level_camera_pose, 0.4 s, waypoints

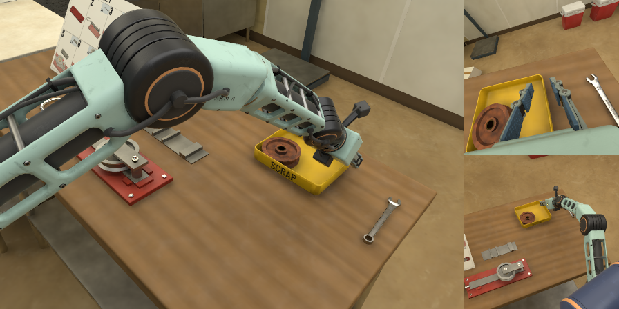R 303 552 689, 47 70 54, 75 1 -66, 44. Base. Camera 619, 4 63 77, 100 -6 0
R576638422547570554575501434044 B500500500

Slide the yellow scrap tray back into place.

R564622414540570559582501442080
